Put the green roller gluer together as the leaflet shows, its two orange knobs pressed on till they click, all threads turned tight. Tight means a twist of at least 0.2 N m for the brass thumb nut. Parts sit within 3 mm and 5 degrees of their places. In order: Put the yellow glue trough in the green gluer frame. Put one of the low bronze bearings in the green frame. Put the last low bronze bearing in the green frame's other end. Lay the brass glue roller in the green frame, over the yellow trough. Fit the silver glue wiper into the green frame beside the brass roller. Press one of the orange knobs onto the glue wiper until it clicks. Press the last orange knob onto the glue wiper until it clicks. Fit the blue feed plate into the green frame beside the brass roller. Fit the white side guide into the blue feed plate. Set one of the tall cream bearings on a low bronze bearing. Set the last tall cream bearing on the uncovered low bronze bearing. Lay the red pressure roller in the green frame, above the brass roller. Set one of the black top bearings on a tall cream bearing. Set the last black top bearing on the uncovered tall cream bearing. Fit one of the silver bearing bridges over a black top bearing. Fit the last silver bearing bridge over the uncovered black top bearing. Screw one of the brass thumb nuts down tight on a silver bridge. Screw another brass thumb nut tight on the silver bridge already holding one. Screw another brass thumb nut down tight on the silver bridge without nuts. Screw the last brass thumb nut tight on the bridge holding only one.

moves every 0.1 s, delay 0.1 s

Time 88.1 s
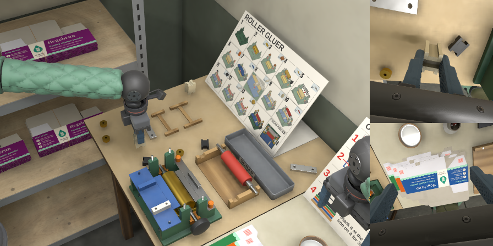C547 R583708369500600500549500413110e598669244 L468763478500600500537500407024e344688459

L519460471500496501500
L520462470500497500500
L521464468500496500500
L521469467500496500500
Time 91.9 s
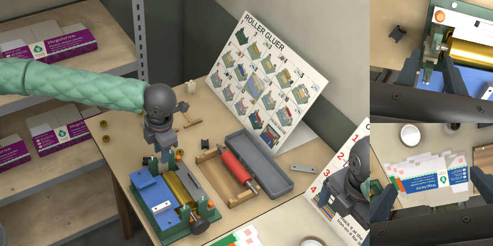C547 R583708369500600500549500413110e598669244 L486751453500600500549500413040e360691466

L511482546
L512495552500499501500e520501507
L513500553501499501500e521500507
L512503553501498500500
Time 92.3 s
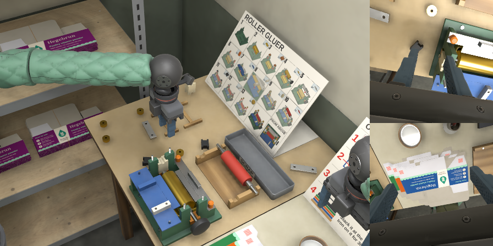C547 R583709369500600500549500413110e598669244 L490743471500600499550499413040e363690467

L512505552
L512507551
L512509553501499500500
L512511552
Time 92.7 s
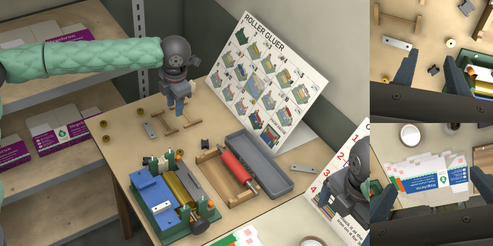C547 R583708369500600500549500413110e598669244 L495745493500600499552499414040e371691469

L512512553
L512512550502499499500
L512513551
L511514551501499500500e541507505
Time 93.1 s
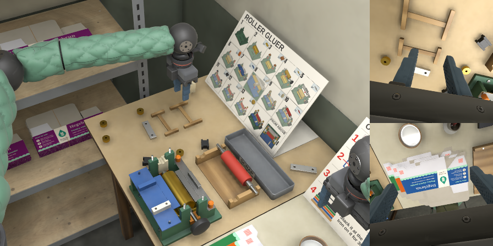C547 R583709369500600500549500413110e598669244 L501751516500600499553499415040e381693471

L512515550501499500500e546507505
L512516551501498500500e549510503
L511518548e552513502
L510518540502499500500e548512500
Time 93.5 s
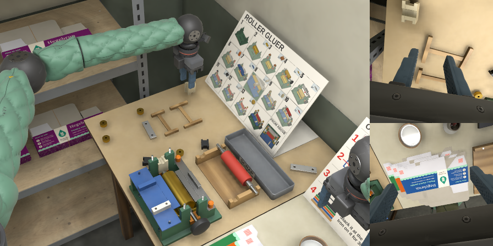C547 R583709369500600500549500413110e598669244 L505758538500600499554499416040e396696473

L507518529502499500500e541509499
L503510516e530508499
hold
hold
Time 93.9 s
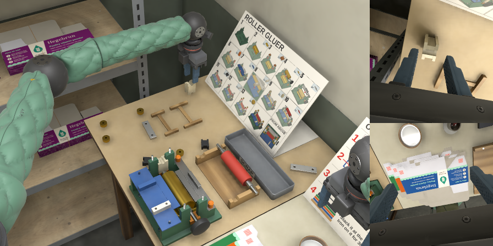C547 R583709369500600500549500413110e598669244 L509765551500600499556499417040e408698473

hold
L500499498
hold
hold
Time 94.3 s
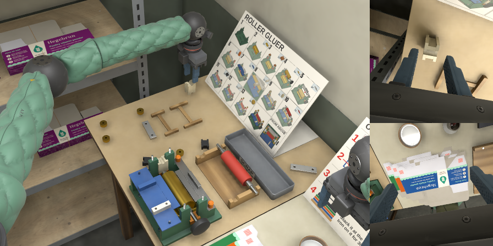C547 R583708369500600500549500413110e598669244 L509765551500600500555500417040e408698473

L500498498
L500498498
hold
hold
L498507498500499500500
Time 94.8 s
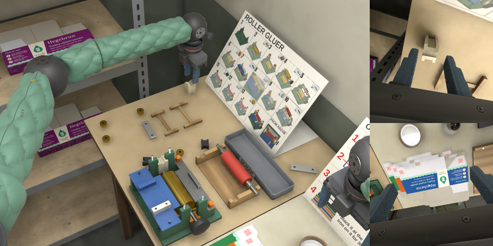C547 R583708369500600500549500413110e598669244 L509765551500600500555500417040e408698473

L496515498500498500500
L497518498
L499515499
L500510498
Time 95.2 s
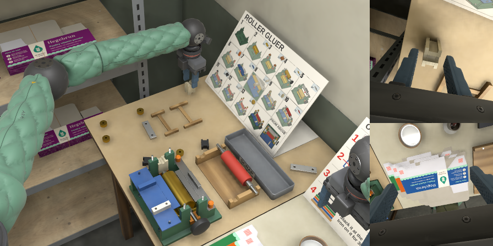C547 R583708369500600500549500413110e598669244 L508772551500600500557500418040e407700473

L499504498
hold
hold
L500498499500499500460
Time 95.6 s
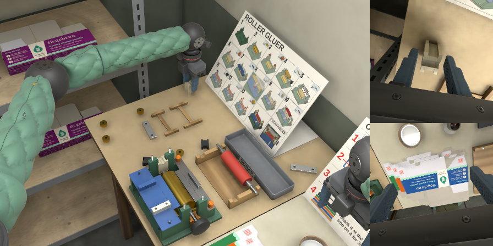C547 R583708369500600500549500413110e598669244 L508774551500600500557500418040e408702473

L500498499
hold
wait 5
L498496499
hold
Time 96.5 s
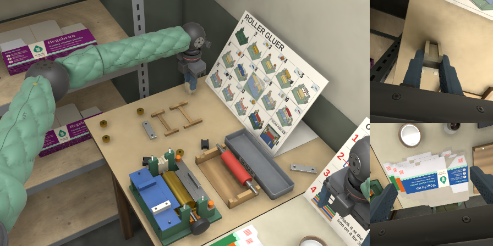C547 R583708369500600500549500413110e598669244 L508775551500600500558500418024e408702473

hold
L500497498
hold
L500496498
L500488496
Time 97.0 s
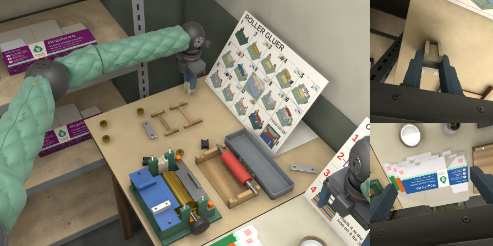C547 R583708369500600500549500413110e598669244 L508774551500600500558500418024e408702473

L499478490500501500500
L499474473e493492501
L499476457500501500500
L499479447500502500500
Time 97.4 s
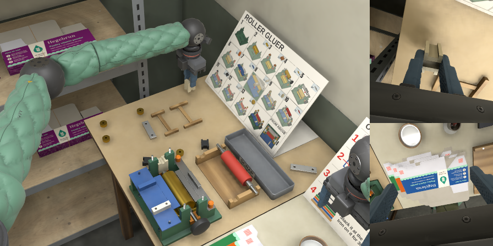C547 R583709369500600500549500413110e598669244 L508768546500600500557500418024e403699473

L500480444
L500482444499501500500
L500483442499501500500
L499484444e489494499
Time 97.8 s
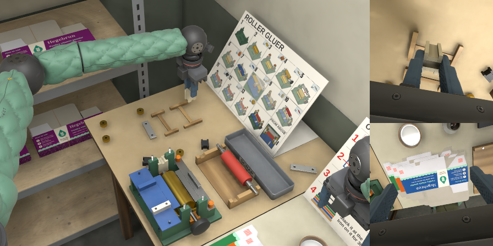C547 R583708369500600500549500413110e598669244 L508760524500600501555501417024e391696473

L500484444499501500500
L500483442
L500484441499501500500
L499484443499501500500
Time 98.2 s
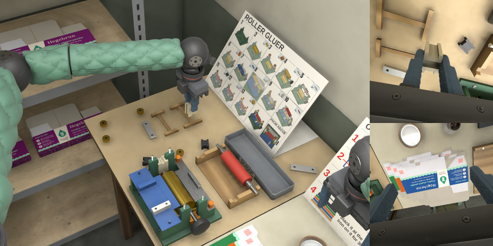C547 R583708369500600500549500413110e598669244 L508754501500600501554501416024e384694472

L500485443
L500486442499501500500
L500486443
L499486442500501501500e508497502
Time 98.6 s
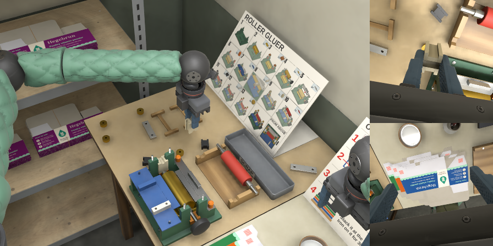C547 R583708369500600500549500413110e598669244 L508748477500600500553500415024e381693471

L500486441500502501500
L500486442
L500487441499501500500
L500488443499501500500
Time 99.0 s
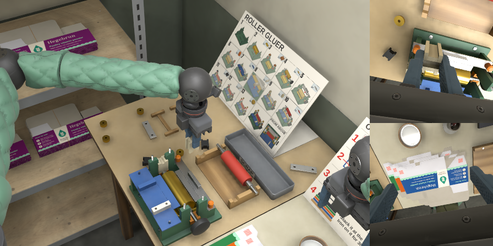C547 R583708369500600500549500413110e598670244 L508743453500600501552501414024e383692472

L500488442
L500488443499501500500e524501503
L500490442e528500503
L500496445500501500500e531501502
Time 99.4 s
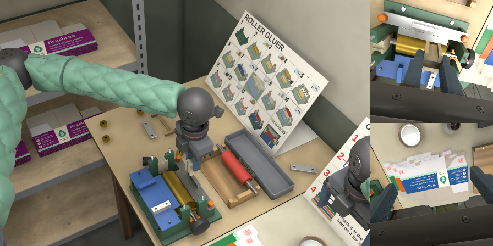C547 R583708369500600500549500413110e598669244 L508739430500600500550500414024e389692473

L500505452500502500500
L500513471
L499520489
L499514498
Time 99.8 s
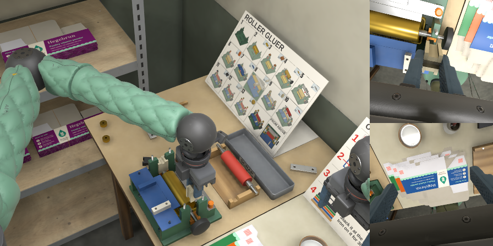C547 R583709369500600500549500413110e598669244 L508740412500600501549500413024e398693473

hold
hold
hold
hold
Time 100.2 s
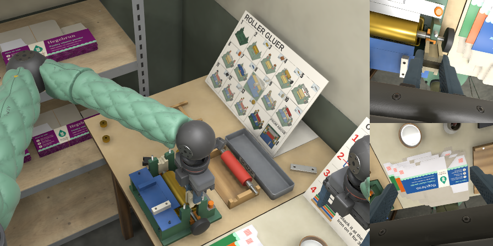C547 R583708369500600500549500413110e598669244 L508745412500600500549500413024e398694473

L500499499
hold
L500499499
hold
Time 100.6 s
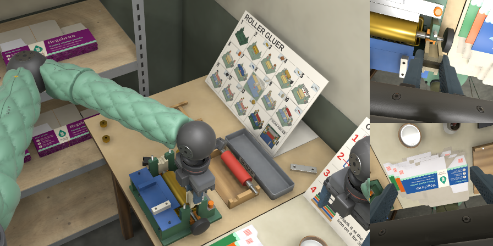C547 R583709369500600500549500413110e598669244 L508745412500600500549500413024e398695473

hold
L500499499
L500500499
L499504499
L499508499
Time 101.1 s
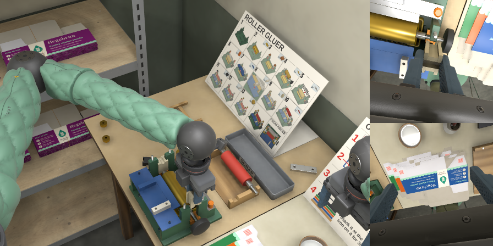C547 R583708369500600500549500413110e598669244 L508745412500600500549500413024e398695473

L499514499
L500519498
L500524498
L499526498
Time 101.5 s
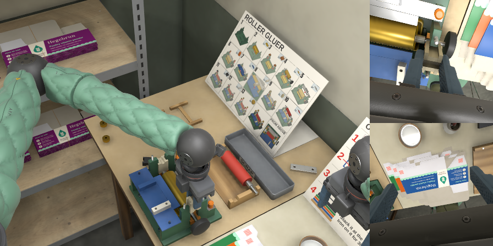C547 R583708369500600500549500413110e598669244 L508753412500600500549500413024e398697473

L499521499e505507499
L499515499
L499508498
hold
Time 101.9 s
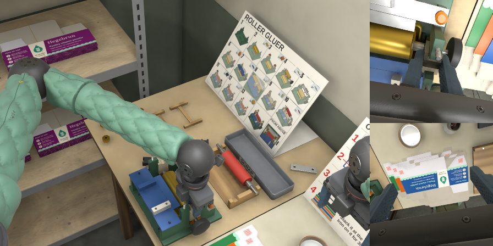C547 R583709369500600500549500413110e598669244 L508761412500600500549500413024e398700473

hold
hold
L499498498500500501510
hold
hold
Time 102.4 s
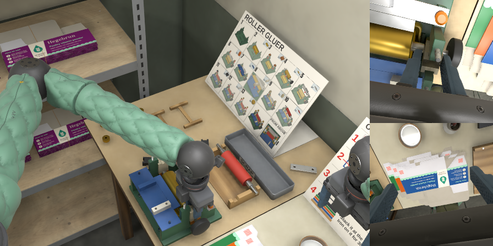C547 R583709369500600500549500413110e598669244 L508762412500600500549500413034e398700473

hold
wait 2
L500484499
L501469500500503500510
L508459507500514500500
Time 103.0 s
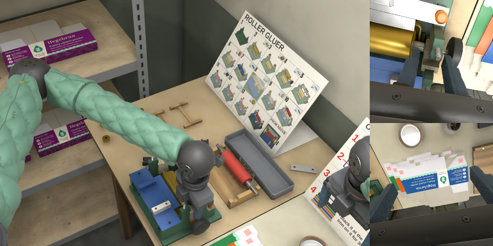C547 R583709369500600500549500413110e598669244 L508760412500600500549500413034e398700473

L516460515500526500500
L525472525500534500500e517490501
L531489532500537500500
L535502537500538500500
